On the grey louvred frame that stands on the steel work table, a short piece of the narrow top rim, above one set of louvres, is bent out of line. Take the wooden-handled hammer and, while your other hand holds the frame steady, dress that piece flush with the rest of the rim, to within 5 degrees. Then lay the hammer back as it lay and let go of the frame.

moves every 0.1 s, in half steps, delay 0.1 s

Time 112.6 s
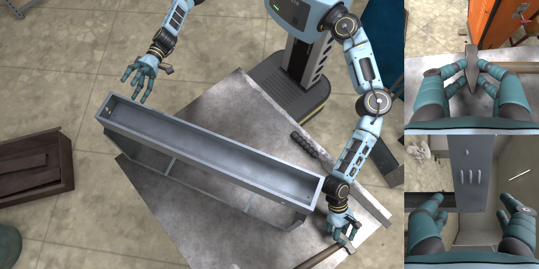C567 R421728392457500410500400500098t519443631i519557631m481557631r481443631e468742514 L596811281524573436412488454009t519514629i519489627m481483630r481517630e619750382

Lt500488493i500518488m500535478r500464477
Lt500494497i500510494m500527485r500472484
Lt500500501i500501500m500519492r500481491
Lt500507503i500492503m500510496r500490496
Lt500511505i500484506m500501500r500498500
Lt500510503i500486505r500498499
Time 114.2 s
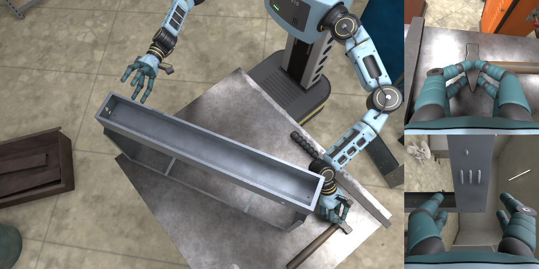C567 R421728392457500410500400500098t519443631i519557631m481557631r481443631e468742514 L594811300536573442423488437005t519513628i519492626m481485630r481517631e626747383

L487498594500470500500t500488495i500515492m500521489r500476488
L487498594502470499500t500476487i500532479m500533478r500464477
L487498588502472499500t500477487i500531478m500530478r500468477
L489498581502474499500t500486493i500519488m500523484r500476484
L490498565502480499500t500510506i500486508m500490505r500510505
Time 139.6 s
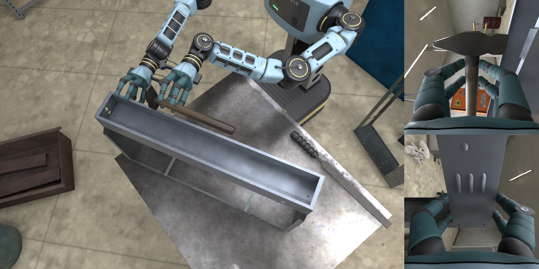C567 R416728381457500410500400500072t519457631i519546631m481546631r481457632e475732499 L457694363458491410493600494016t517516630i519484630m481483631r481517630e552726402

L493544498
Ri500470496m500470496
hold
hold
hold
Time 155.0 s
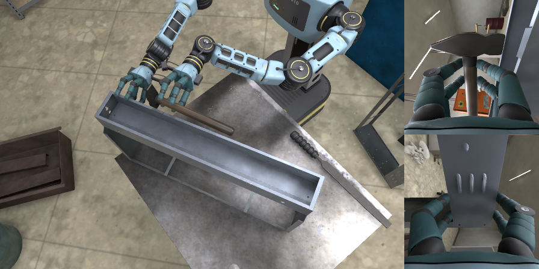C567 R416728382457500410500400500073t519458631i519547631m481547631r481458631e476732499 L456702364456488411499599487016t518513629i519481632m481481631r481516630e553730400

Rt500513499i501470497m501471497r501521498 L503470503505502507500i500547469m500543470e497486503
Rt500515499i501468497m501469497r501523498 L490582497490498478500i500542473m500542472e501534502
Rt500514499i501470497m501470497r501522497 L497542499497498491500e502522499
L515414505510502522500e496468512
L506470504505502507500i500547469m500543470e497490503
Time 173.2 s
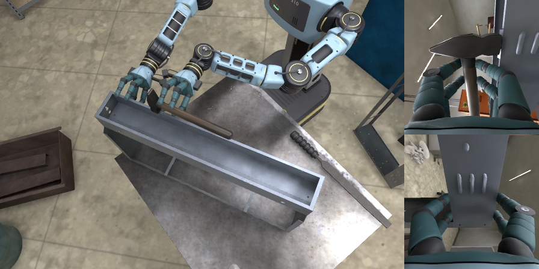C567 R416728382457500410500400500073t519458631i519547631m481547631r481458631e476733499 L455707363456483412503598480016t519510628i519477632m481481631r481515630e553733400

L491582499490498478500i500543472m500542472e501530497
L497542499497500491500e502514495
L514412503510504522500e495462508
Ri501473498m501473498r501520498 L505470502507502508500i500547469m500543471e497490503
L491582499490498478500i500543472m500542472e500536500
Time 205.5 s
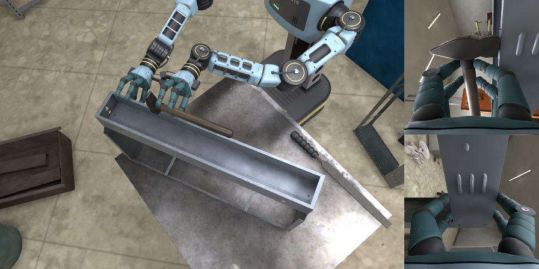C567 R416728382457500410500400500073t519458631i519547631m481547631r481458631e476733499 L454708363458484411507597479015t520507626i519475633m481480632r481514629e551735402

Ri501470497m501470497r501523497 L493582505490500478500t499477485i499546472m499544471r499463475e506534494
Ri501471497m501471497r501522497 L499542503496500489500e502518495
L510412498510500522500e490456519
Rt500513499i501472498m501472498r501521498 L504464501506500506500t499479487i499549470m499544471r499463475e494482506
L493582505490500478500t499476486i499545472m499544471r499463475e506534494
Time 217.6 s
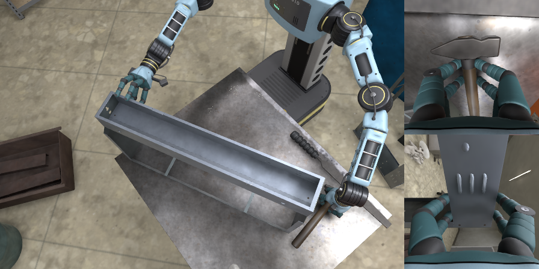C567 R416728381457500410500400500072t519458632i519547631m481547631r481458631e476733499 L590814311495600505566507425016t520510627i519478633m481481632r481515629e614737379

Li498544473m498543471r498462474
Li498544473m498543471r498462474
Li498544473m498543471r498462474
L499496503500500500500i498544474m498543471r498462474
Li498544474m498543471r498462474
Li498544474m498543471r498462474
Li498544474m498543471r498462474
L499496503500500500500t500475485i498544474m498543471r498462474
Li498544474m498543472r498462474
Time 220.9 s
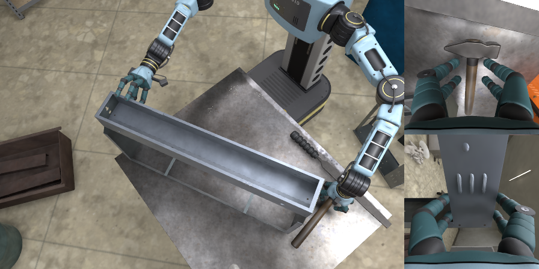C567 R416728381457500410500400500072t519458632i519547631m481547631r481458631e476733499 L591807314495600495579501438040t519528631i519472631m481472632r481528631e628733382

L507488514478452504500
L509488514478452504500
L509490514476450504500
L511492513476450504500
L509494514476450504500
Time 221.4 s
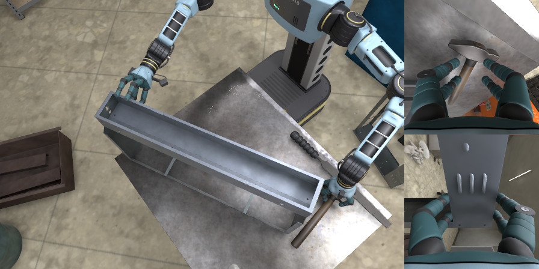C567 R416728381457500410500400500072t519458632i519547631m481547631r481458631e476733499 L592805316497598479594495466040t519528631i519472631m481472632r481528631e638735387

L509496514478450504500
L509498514478450504500
L509498514478452504500
L509498512478452504500
L509498512478452504500
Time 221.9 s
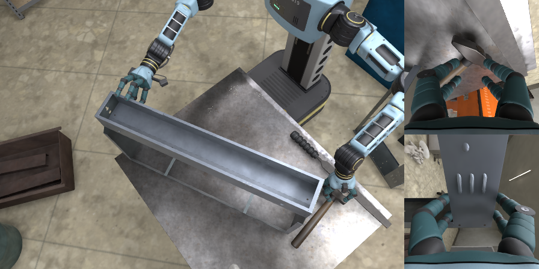C567 R416728381457500410500400500072t519458632i519547631m481547631r481458631e476733499 L595804317505593465600495499040t519528631i519472631m481472632r481528631e644737391

L509498512478454504500
L506498511482462502500
L507498508485470501500
L512496504489478500500
L510496503492484501500
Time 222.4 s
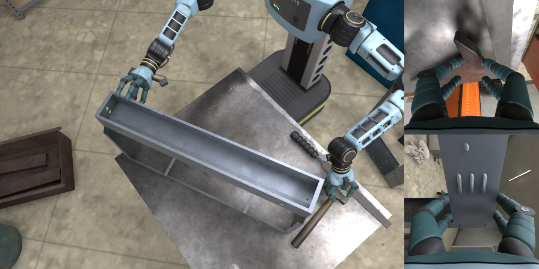C567 R416728381457500410500400500072t519458632i519547631m481547631r481458631e476733499 L596804319514588455596498527040t519528631i519472631m481472632r481528631e645737392

L504496505
L498498505498494501500e499526504
Le500538506
hold
hold
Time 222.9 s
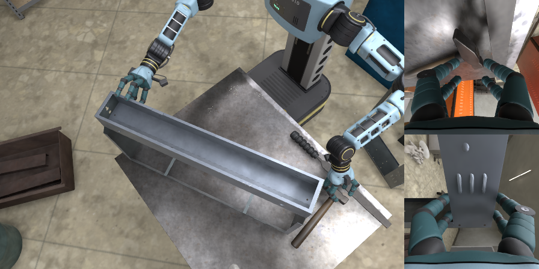C567 R416728381457500410500400500072t519458632i519547631m481547631r481458631e476733499 L598804319517587453594500534040t519528631i519472631m481472632r481528631e646740393

hold
hold
hold
hold
hold
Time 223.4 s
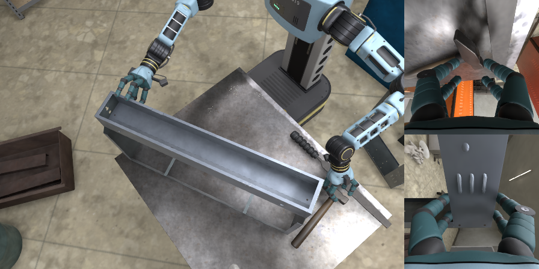C567 R416728381457500410500400500072t519458632i519547631m481547631r481458631e476733499 L597804319517587454594500534040t519528631i519472631m481472632r481528631e646743393

hold
L498506501501512502500
L498512501503524501500e512504510
L500522500504524501500e509500507
L501528502e503494501
L501530502e495484493
L500526500
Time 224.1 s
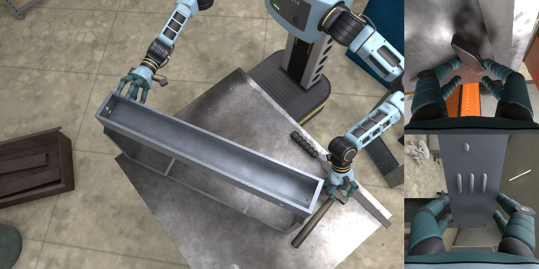C567 R416728381457500410500400500072t519458632i519547631m481547631r481458631e476733499 L597807319512588454597500524040t519528631i519472631m481472632r481528631e647743394

L502520495
L502510487498500501500
L504504471496502501500
Rt500515498i500467496m500467496 L506504453496504499500
L507504438494506500500
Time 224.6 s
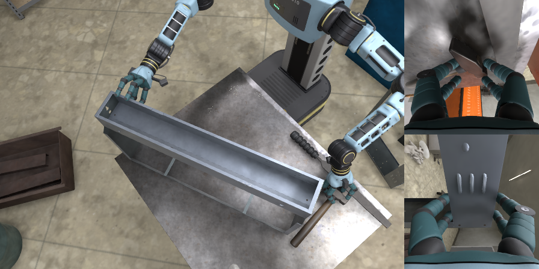C567 R416728381457500410500400500072t519458632i519547631m481547631r481458631e476733499 L597810317512588453597500523040t519528631i519471631m481472632r481528631e645741393

L509504425493508498500
Ri500469497m500469497 L509502418493508498500r500500501
Rt500514499i500470497m500470497r500523497 L509502414491510499500
Ri500471497m500471497r500522497 L507502413491510499500
Rt500513499m500472498r500521498 L507502413491510499500
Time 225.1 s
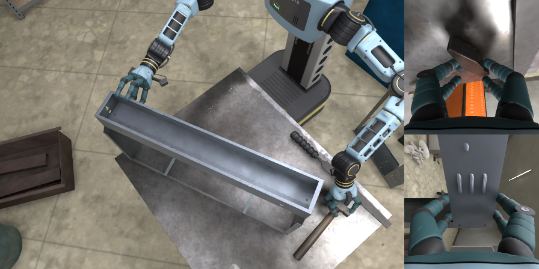C567 R416728382457500410500400500072t519458631i519547631m481547631r481458631e476733498 L598810304510586449598499519040t519528631i519472631m481472632r481529631e638735387

Ri500472498 L507502413491510499500
Rm500473498 L507500413489510500500i500501499
Rr500520498 L507500419
L505500426492508501500r500499501
Re497500503 L502500442492506501500e462550490
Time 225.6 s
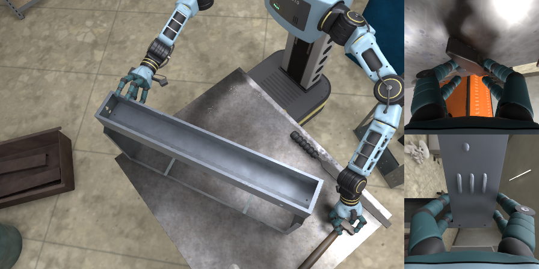C567 R416728382457500410500400500073t519458631i519547631m481547631r481458631e476733498 L600811288508583445599499512040t519528631i519471631m481472632r481528631e624732381

L502500457t499500500i500502500
L503500473i500503500
hold
L502500495498502501500t500499501i500503501
Li500504501r500501500
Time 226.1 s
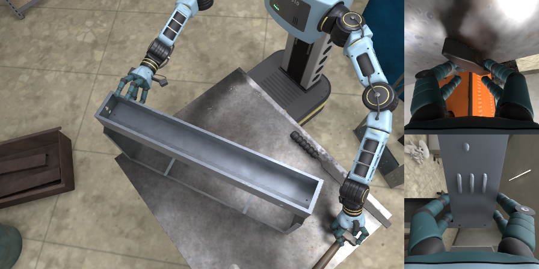C567 R416728381457500410501400500073t519458631i519547631m481547631r481458631e476733499 L600810280506581442600500510042t518529631i519471631m481472632r481527632e619738380

Lt500498500
Li500504500
Lr500501499
Li500504499m500503499r500497499
Lt500493498i500512497m500510497r500490497
L501498502i500511497r500490498
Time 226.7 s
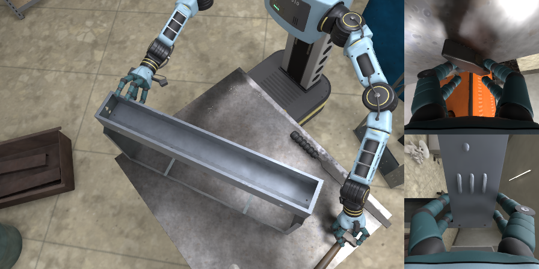C567 R416728381457500410501400500073t519458631i519547631m481547631r481458631e476733499 L600811279505581441600500509041t518528631i519471632m481472632r481528631e619738380

L501498502500502500500
L501496502500506500500t500494499i500511497m500505499r500495499
L501498502497512499500t500493499i500512497m500505499r500495499
L501498502497518499500t500492499i500514497m500506499r500494499
L500496500496522499500t500493499i500512498m500503500r500497500
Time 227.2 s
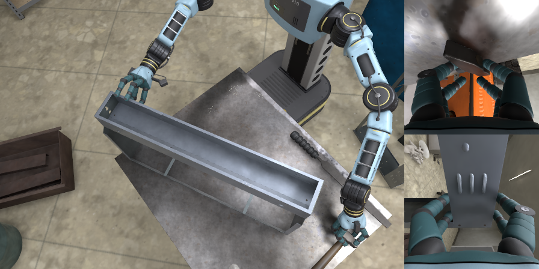C567 R416728381457500410501400500073t519458631i519547631m481547631r481458631e476733499 L600811279504581441600500507036t518526630i519474631m481483629r481517629e620738380

L500496500496526499500t500494499i500510498m500499501r500501501
L500498500496526501500t500496499i500507498m500496501r500504501
L498498501496524501500t500497500i500505499m500494502r500506502
L499498503498518501500
L501496502498514501500m500497501r500503501
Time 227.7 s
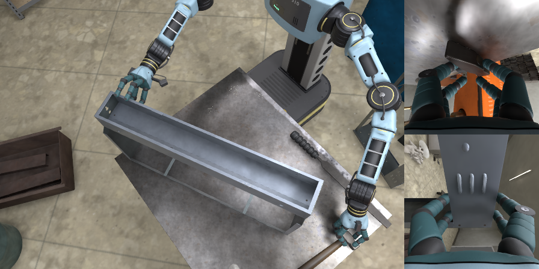C567 R416728381457500410501400500073t519458631i519547631m481547631r481458631e476733499 L600811278495579439600500491035t518526631i519474631m481483629r481517629e623739381

Lr500501500
Lt500497499r500501500
Lt500498499i500504499m500498500r500502500
L499498504
Li500505499m500499500r500501500
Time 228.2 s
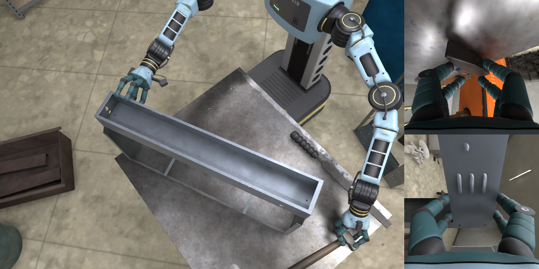C567 R416728381457500410501400500073t519458631i519547631m481547631r481458631e476733499 L600811278491579439599500485036t519526631i519474631m481479630r481520630e624739381

Lt500497500i500506499m500501500r500499500
Li500505499
Lt500499500i500502500m500501500
Lt500501500i500499500m500499500r500501500
Lt500503500i500497500m500496500r500504500
Lt500505500i500495500m500494500r500506500
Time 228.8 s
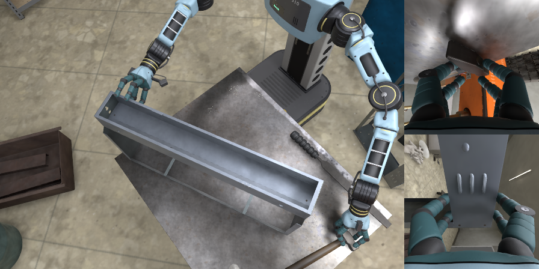C567 R416728381457500410501400500073t519458631i519547631m481547631r481458631e476733499 L600811278491579439599500485037t519527631i519473631m481479630r481521630e624739381

Lt500505500i500495500m500494500r500506500
Lt500502500i500497500m500493501r500507501
hold
Rt500511499i500474498m500475498r500518498 Lr500504501
Rt500505500i500488500m500489500r500508500 L499490503m500498500
Rt500499500i500501500m500501500r500499500 L499480503r500502500
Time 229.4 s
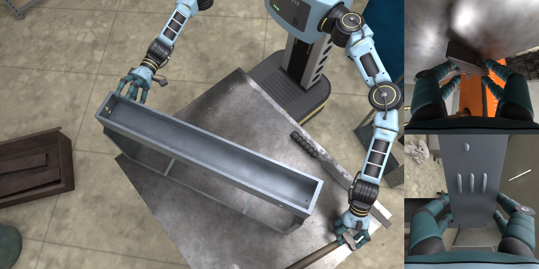C567 R416728381457500410501400500073t519458631i519547631m481547631r481458631e476733499 L600811278491579439599500485045t519531631i519469631m481471631r481529631e624739381

Rt500497500i500503500m500503500r500497500 L499460503m500499500
Rt500495500i500504500m500504500r500495500 L499440503
Rt500485500i500511500m500511500r500486500 L501422508
Ri500513500m500513500r500486500 L500410517
R507500508i500509500m500509500 L502406529
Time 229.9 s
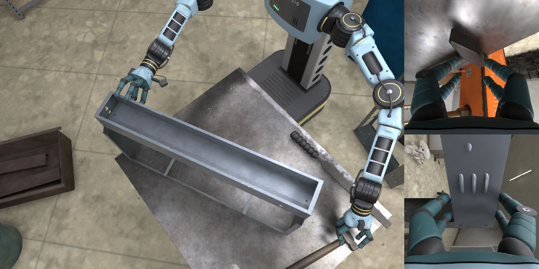C567 R416729381457500410500400500086t519452631i519554631m481554631r481453632e476733499 L600804278491579439599500485045t519531631i519469631m481470631r481531631e627737382

R509496514i500499500m500499500 L503410537
R515498529m500496500 L502420546t500501500
R521494546 L501430551
R530494566 L502442552
R537492586 L501450551
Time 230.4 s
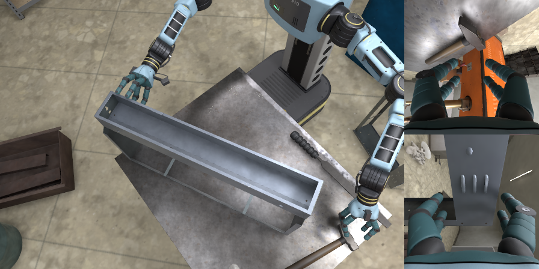C567 R418729384457501410500400499100t519442631i519558631m481558631r481442631e473738503 L600788285491579439599500485046t519531631i519469631m481470631r481531631e638735387

R540492594e470568594 L502462546
R540494592 L502472542
R535496579 L502480535
R529498562 L502488529
R521498541 L499490520
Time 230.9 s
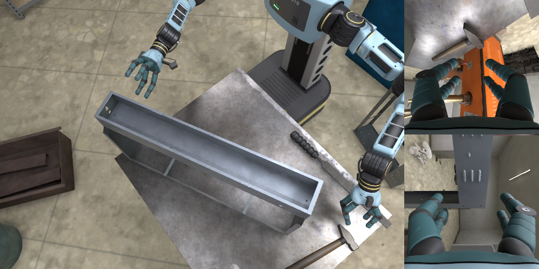C567 R424728399457500410500400500099t519442631i519558631m481558631r481442631e467749520 L600781293491579439599500485046t519531631i519469631m481470631r481531631e645736392

hold
hold
hold
R501500504
hold
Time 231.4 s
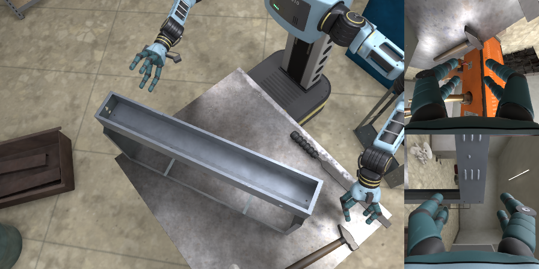C567 R427728404457500410500400500099t519442631i519558631m481558631r481442631e466752525 L600780295491579439599500485046t519531631i519469631m481470631r481531631e647736393

hold
hold
hold
R499500503 L499498503
hold
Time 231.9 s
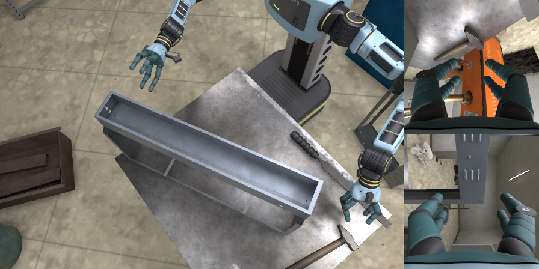C567 R427728404457500410500400500099t519442631i519558631m481558631r481442631e466752525 L600780295491579439599500485046t519531631i519469631m481470631r481531631e647736393

hold
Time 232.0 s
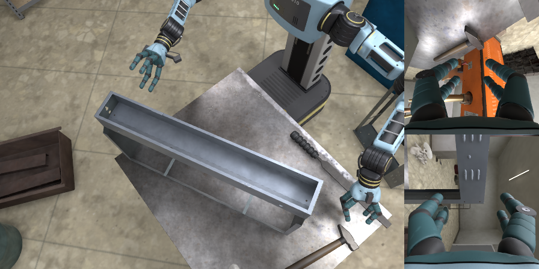C567 R427728404457500410500400500099t519442631i519558631m481558631r481442631e466752525 L600780295491579439599500485046t519531631i519469631m481470631r481531631e647736393

hold
hold
hold
hold
hold
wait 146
done
